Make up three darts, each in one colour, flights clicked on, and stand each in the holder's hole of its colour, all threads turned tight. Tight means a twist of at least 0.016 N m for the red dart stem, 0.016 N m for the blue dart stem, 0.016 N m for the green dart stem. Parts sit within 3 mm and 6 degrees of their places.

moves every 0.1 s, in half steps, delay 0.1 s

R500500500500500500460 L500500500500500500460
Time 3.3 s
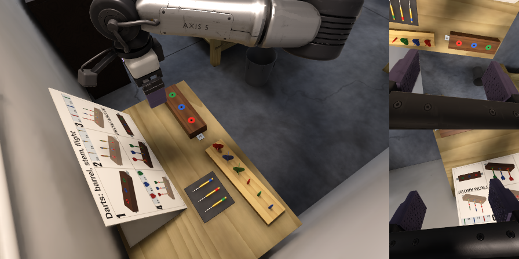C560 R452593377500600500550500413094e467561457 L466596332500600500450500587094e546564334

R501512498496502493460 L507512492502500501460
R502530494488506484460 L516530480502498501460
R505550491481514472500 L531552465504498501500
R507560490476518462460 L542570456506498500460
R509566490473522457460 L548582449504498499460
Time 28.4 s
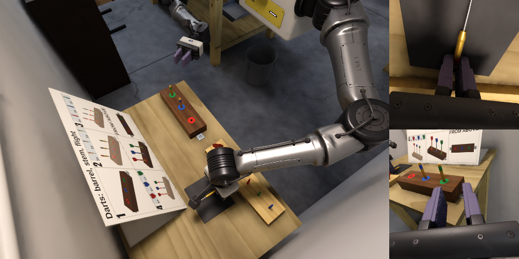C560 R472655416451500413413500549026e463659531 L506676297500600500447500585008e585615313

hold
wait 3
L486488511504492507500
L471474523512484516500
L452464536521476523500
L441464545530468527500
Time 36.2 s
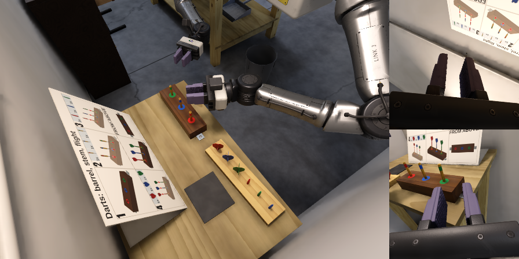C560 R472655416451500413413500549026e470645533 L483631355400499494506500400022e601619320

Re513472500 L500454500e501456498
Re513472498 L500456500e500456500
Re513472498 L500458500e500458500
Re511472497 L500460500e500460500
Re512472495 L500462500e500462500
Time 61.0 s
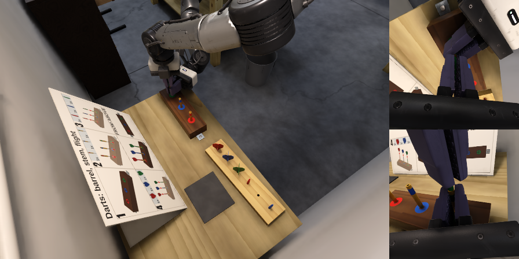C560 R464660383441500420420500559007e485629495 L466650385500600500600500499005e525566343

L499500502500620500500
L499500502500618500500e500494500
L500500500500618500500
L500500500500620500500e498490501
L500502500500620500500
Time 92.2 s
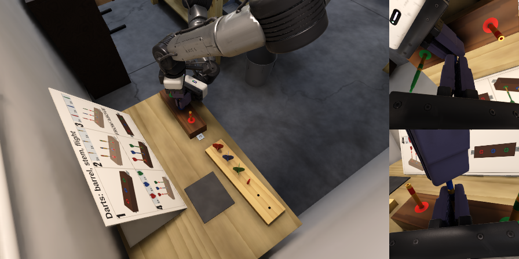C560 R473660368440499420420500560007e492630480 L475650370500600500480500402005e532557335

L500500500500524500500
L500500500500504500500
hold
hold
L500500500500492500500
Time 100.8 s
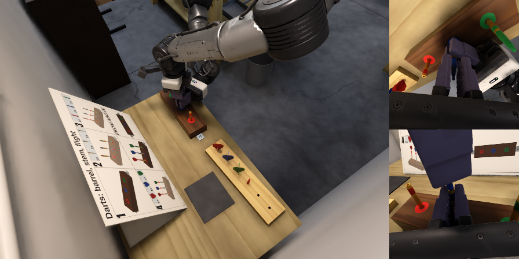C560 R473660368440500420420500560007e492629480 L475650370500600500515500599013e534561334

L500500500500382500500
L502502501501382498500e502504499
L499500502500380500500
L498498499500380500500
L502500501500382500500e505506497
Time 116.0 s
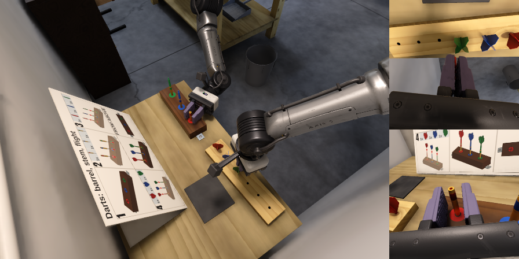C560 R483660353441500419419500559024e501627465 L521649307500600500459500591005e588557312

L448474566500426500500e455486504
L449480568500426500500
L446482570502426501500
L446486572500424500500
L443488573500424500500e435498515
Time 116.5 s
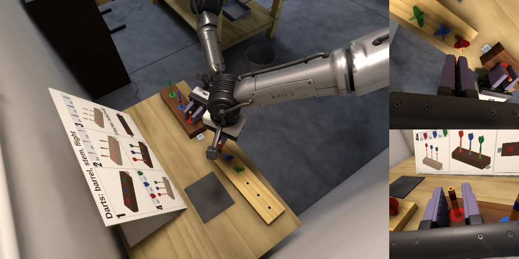C560 R483660353441500419419500559024e501627465 L507642325501600500410500544005e576554314

L443490573500424500500
L443492573500422500500
L443498575500422500500
R500500500 L446512572500424500500e429514529
L452524563499428502500
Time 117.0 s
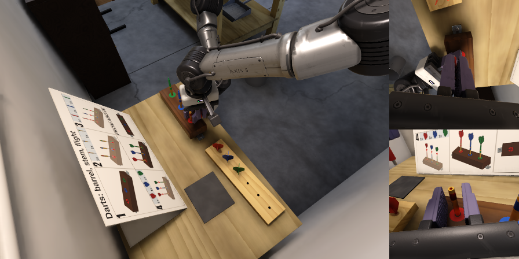C560 R483660353441500419419500559024e501627465 L492640345501600500404501473005e558556319

L469530541499444502500
L486530521500462500500
L496518507500480500500
L498506501
hold
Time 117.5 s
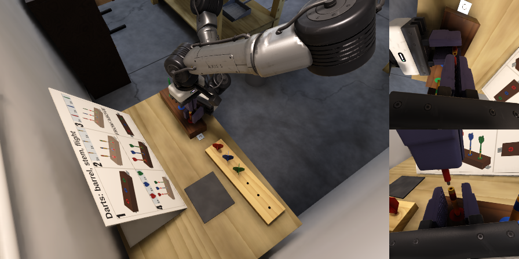C560 R483660353441500419419500559024e501627465 L484647355501600500425500434005e548561324

hold
L501506498
R500500500500500500476 L499510498
L500512500
L500510500
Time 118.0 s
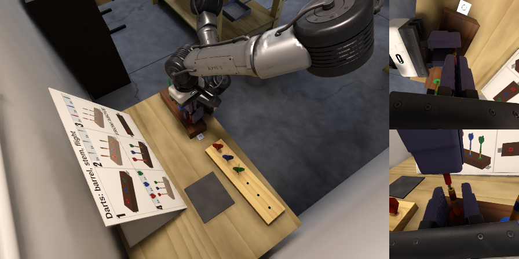C560 R483660353441500419419500559024e501627465 L484648355500600500425500434005e548562324

hold
hold
hold
hold
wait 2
L500502500500550500500e498496501
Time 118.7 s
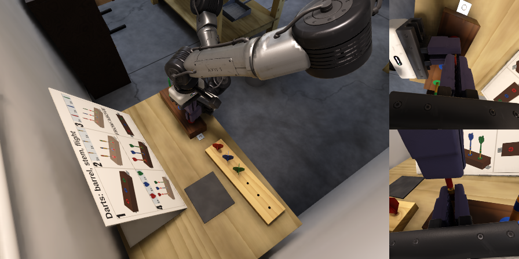C560 R483660353441500419419500559007e501627465 L484649355500600500425500434005e548562324

L500502500500600500500
L500502500500618500500e493490502
L500502500500618500500
L500502500500618500500e493492502
L502502501500618500500
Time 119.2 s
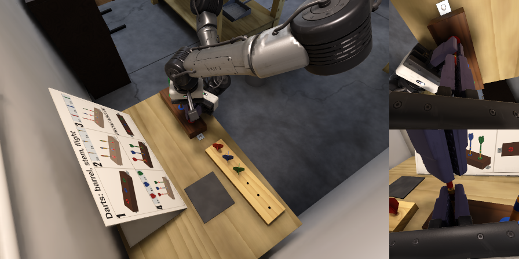C560 R482660353441500419419500559007e501627465 L484649355500600501400500509005e547561325

L502502501499620502500e498492501
L502502501499620502500
L500502500500620500500e491490504
L500502500498620499500
L500502500498618499500
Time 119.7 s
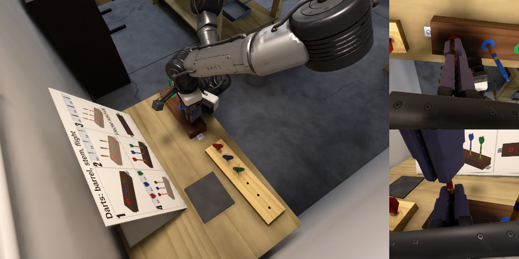C560 R483660353441500419419500559007e501627465 L484649355500600501465499594005e546559325

L502502499500618500500e495494503
L501502498500620500500
L501502498500620500500
L502502499500618500500e498496501
L502502499499618502500
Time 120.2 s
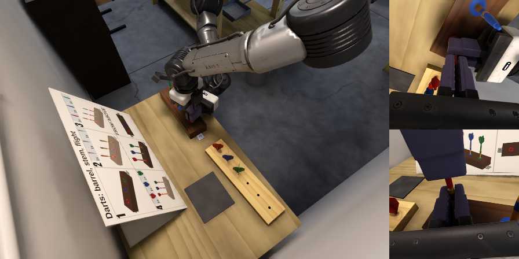C560 R483660353441500419419500559007e501627465 L484649355500600501569499572005e545558325

L501502498499618502500e498492501
L501502498500620500500
L501502498498620499500e495494503
L501502498498620501500
L501502498499620502500e498494501
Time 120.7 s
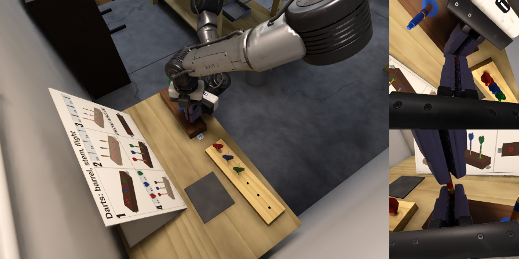C560 R482660353441500419419500559007e501626464 L484649355500600501595500469005e544556326

Re499506502 L501502498500618500500
L500502500500618500500
L500502500499618502500e498496501
L500502500499620502500
L500502500500612500510
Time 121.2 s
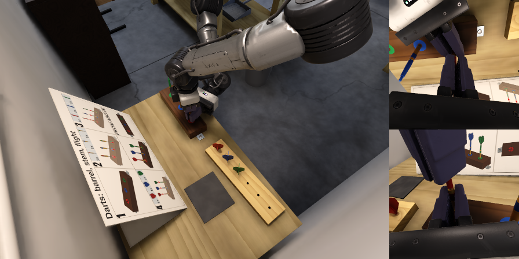C560 R482660353441500419419500559007e501627465 L484649355500600501514501401005e544555326

L500502500500570500508e500496500
hold
hold
hold
hold
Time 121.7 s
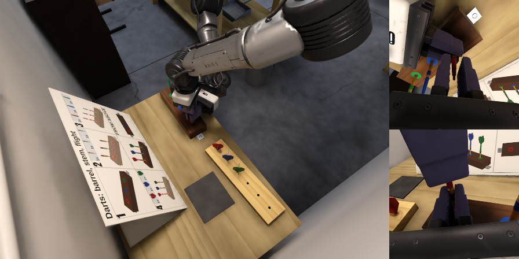C560 R483660353441500419419500559007e501627465 L484649355500600501461501408015e543555326

L500500500500492500500
L500500500500450500500
L500500500500406500500e510520495
L500500500500384500500
L500500500501382498500
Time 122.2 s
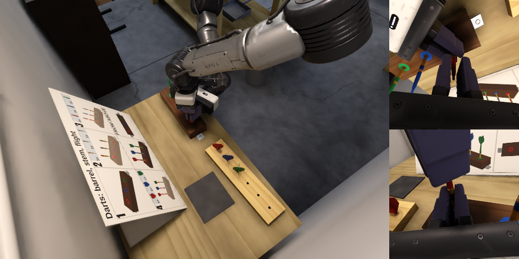C560 R483660353441500419419500559007e501627465 L484649355500600500486500401013e544556326

L500498500500382500500
L500500500498380499500
L500502500500380500500e504504499
L500502500500382500500
L500500500501382498500
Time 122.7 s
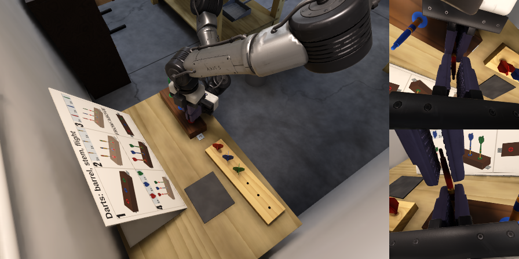C560 R482660353441500419419500559007e501627465 L484650355500600500589500454013e547560325

L499502502501380498500e500506500
L500500500500380500500
L500498500500382500500
L502500501501380498500e507506498
L500500500501380498500
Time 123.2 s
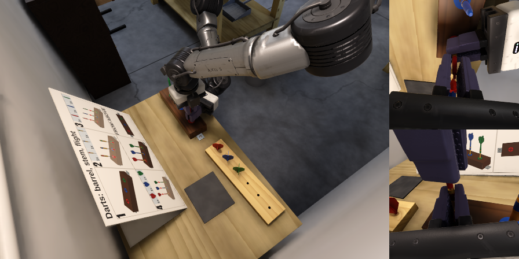C560 R482660353441500419419500559007e501627465 L484649355500600500586500550013e548562324

L498500499498382499500
L500502500498382499500e504508499
L502500501500380500500
L500500500500380500500e502504499
L500500500500380500500
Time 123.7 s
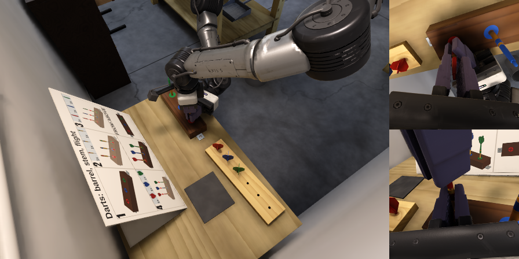C560 R482660353441500419419500559007e501627465 L484649355500600500481500598013e549564324

L500500500500382500500
L501500498500382500500e504508499
L500500500500380500500
L499500502500380500500
L502500501501382498500e506512500
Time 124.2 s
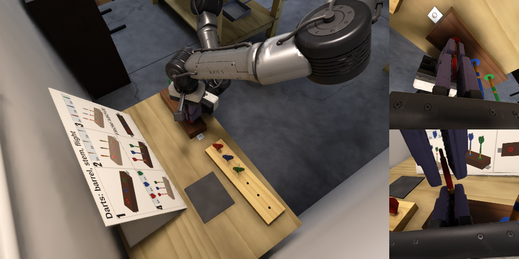C560 R482660353441500419419500559007e501627465 L484649355500600500403500526013e550566324

L500500500500382500500
L498500499500388500487e504506499
L502502501500430500500
L500500500500476500500
hold
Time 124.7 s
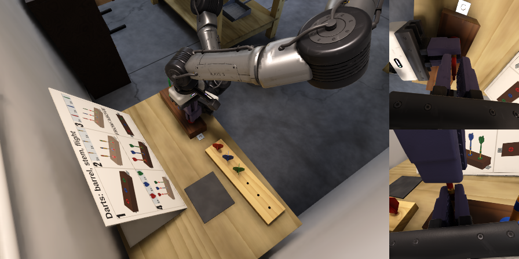C560 R483660353441500419419500559007e501627465 L484649355500600500424500435011e551569324

hold
hold
hold
hold
L500500500500550500500
L500500500500600500500
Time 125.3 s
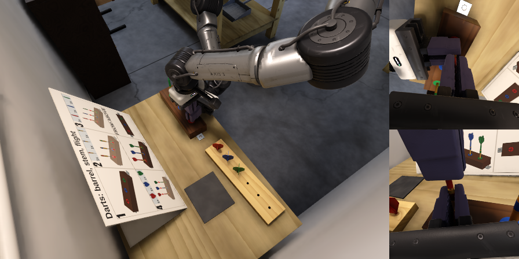C560 R483660353441500419419500559007e501627465 L484649355500600500425500434005e551569324

L500500500500616500500e494486500
L500500500500618500500
L500500500500620500500
L500500500500618500500e496490501
L500500500500618500500
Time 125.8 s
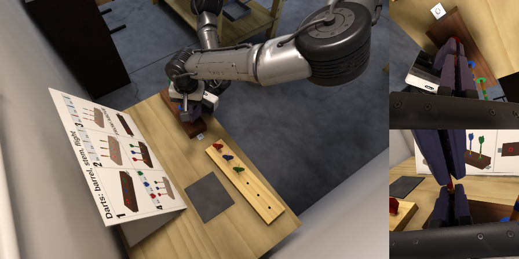C560 R483660353441500419419500559007e501627465 L484649355500600500405500531005e550567324

L500500500500620500500e491486502
L500500500500620500500
L500500500500618500500e493490502
L502500501500618500500
L501500498499620502500e496488501
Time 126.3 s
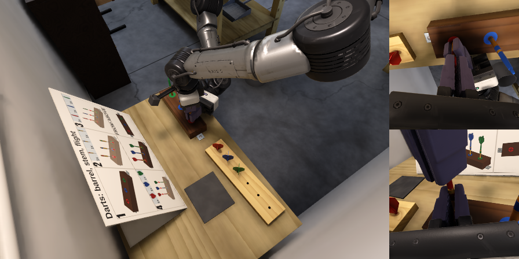C560 R483660353441500419419500559007e501627465 L484650355500600501476500597005e549564324

L501500498499620502500
L501500498500618500500
L501500498500618500500e493490502
L501500498498620501500
L501500498498620501500
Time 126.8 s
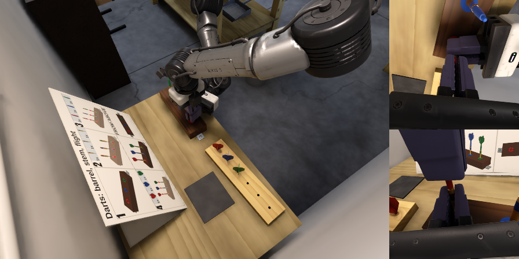C560 R483660353441500419419500559007e501627465 L484650355500600501583499555005e548562325

L501500498500618500500e493490502
L501500498500618500500
L500500500498620501500
L500500500499620502500e498492501
L501500498500618500500
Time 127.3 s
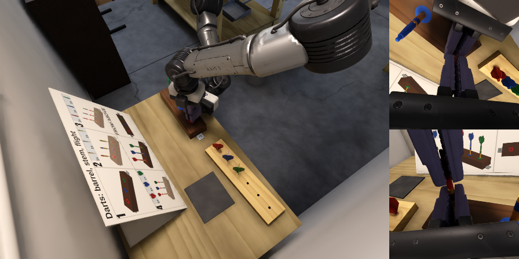C560 R483660353441500419419500559007e501627465 L484650355500600500586500449005e546560325

L501500498500618500500e491490504
L500502500500620500500
L500500500499620502500
L500500500499610502510e498494501
L500500500500568500508
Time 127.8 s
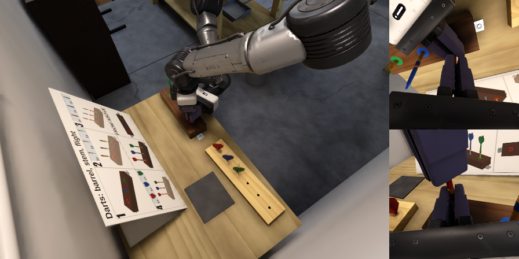C560 R482660353441500419419500559007e501627465 L484650355500600500491501400005e545558325

L500500500500524500500
hold
L500500500500500500500
hold
L500500500500492500500
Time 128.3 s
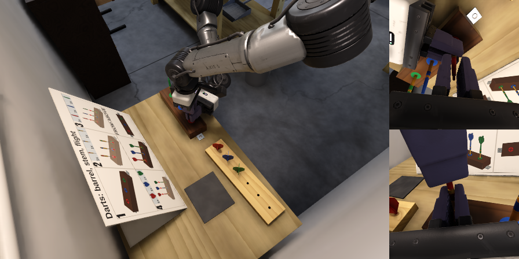C560 R482660353441500419419500559007e501627465 L484650355500600500462500408013e545557325

L500500500500450500500
L500500500500406500500e500502500
L500500500498386499500
L500500500498380499500
L502500501500380500500e502504499
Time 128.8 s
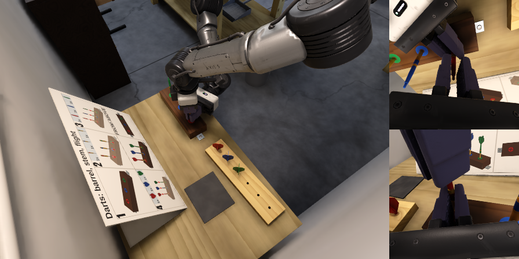C560 R483660353441500419419500559007e501627465 L484650355500600500518500402013e545558325

L502500501500380500500
L500500500500380500500
L500502500501382498500e507508498
L500500500500382500500
L498498501500380500500e500504500
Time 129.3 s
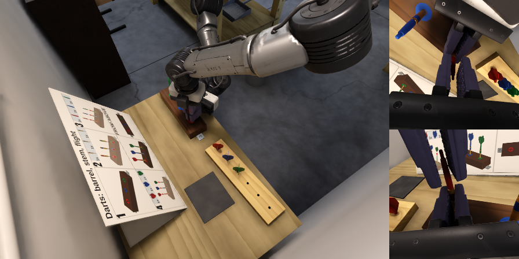C560 R483660353441500419419500559007e501627465 L484650355500600500597500474013e547560325

L500502500500380500500
L500500500500382500500
L502500501501382498500e504508499
L500500500501380498500
L500500500500380500500e504508499
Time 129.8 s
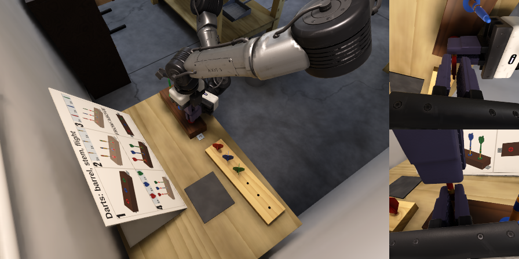C560 R483660353441500419419500559007e501627465 L484650355500600500565500576013e548562324

L500502500500380500500
L500500500500382500500e502504499
L500500500500382500500
L500498500500380500500
L500500500501380498500e504508499
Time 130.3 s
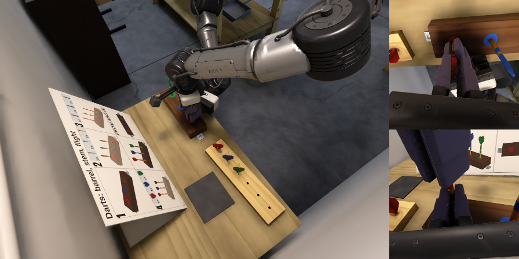C560 R483660353441500419419500559007e501627465 L484650355500600500460500592013e549564324

L500500500501382498500
L500500500500382500500
L502502501498380499500e506512500
L500500500498380499500
L498500499500382500500e504506499
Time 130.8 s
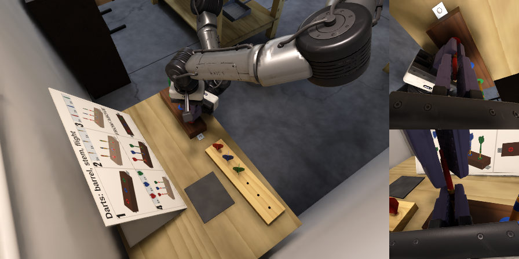C560 R483660353441500419419500559007e501627465 L484650355500600500400500504013e551567324

L500500500500390500487
L500500500500430500500
hold
hold
L500500500500500500500
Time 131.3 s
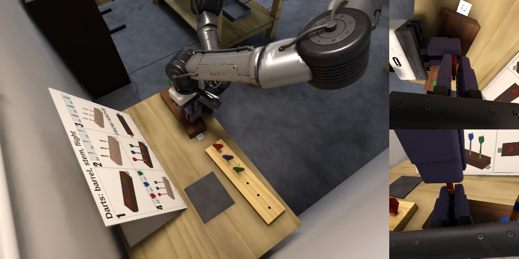C560 R483660353441500419419500559007e501627465 L484650355500600500425500434007e552569324

hold
hold
hold
L500500500500550500500
L500500500500600500500e494486500
L500500500500618500500
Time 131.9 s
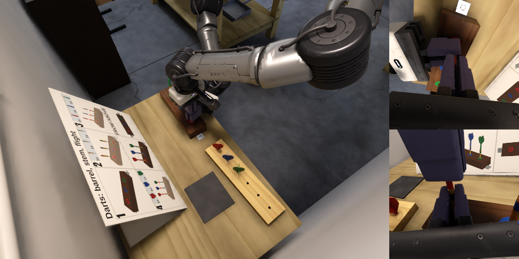C560 R483660353441500419419500559007e501627465 L484650355500600500416500445005e551569324

L500500500500618500500
L500500500500618500500e496490501
L500500500500620500500
L500500500500620500500e491486502
L500500500500618500500
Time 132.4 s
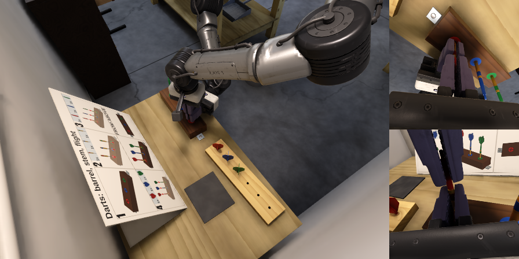C560 R483660353441500419419500559007e501627465 L484650355500600500409500541005e550566324

L500500500500618500500e496490501
L502500501500620500500
L501500498499620502500e496488501
L501500498499620502500
L501500498498618499500e496488501
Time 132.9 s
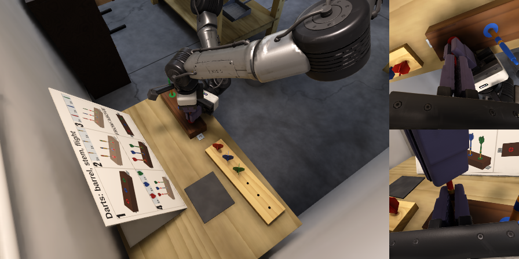C560 R483660353441500419419500559007e501627465 L484650355500600501509499600005e549563324

L500500500498618499500
L501500498500618500500e496488501
L501500498500620500500
L501500498499620502500e496490501
L501500498499620502500
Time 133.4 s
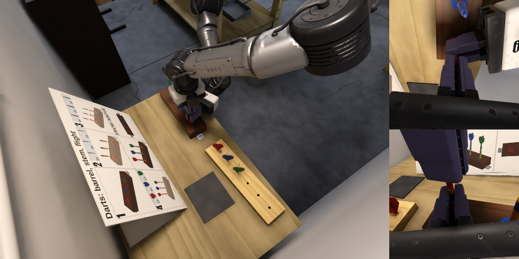C560 R483660353441500419419500559007e501627465 L484650355500600501594499535005e547561325

L501500498499618502500
L501500498498618501500e493488502
L501500498498620501500
L500500500500620500500
L500500500500618500500e498494501
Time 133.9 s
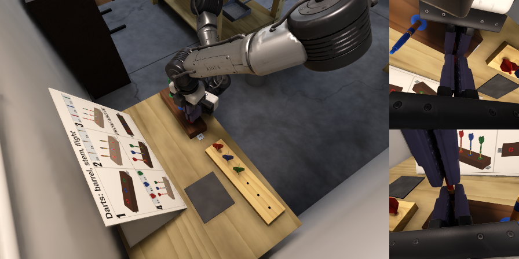C560 R482660353441500419419500559007e501627465 L484650355500600500572500431005e546559325

L500500500500618500500
L500500500500620500500e498492501
L501500498500612500510
L501500498500570500508
hold
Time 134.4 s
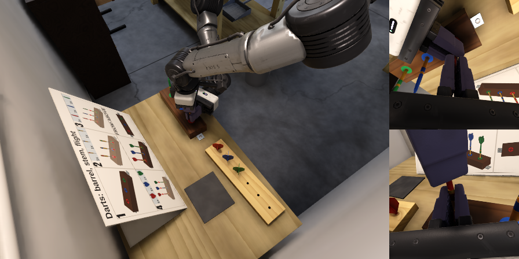C560 R483660353441500419419500559007e501626465 L484650355500600500481500402005e545558326

hold
L499500502500492500500
L499500502500450500500e500496500
L500500500500406500500
L500500500500384500500
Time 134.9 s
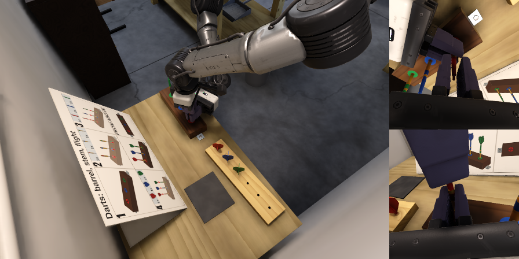C560 R483660353441500419419500559007e501626465 L484650355500600501476501403013e545558326

L500500500500380500500e505504497
L500500500498380499500
L500498500499382498500e500502500
L500500500501382498500
L500500500500382500500e500504500
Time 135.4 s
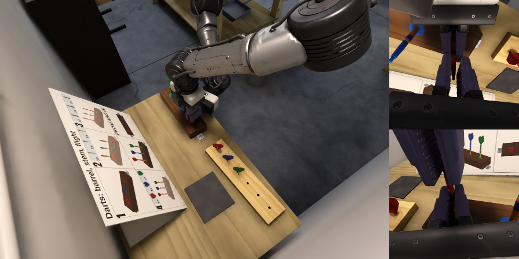C560 R483660353441500419419500559007e501627465 L484650355500600500576500435013e546559325

L500500500500380500500
L500498500500380500500
L500500500500380500500e507508498
L499502502498382499500
L499500502500382500500e498506501
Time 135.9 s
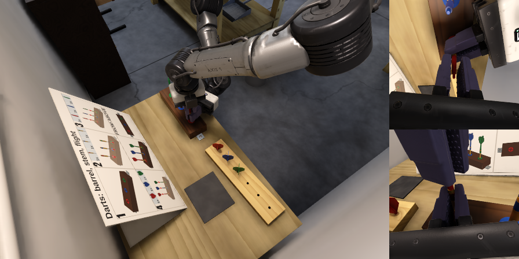C560 R483660353441500419419500559007e501627465 L484650355500600500591500540013e547561325

L500500500500382500500
L501500498501380498500
L500500500501380498500e504508499
L500500500500380500500
L500500500500380500500
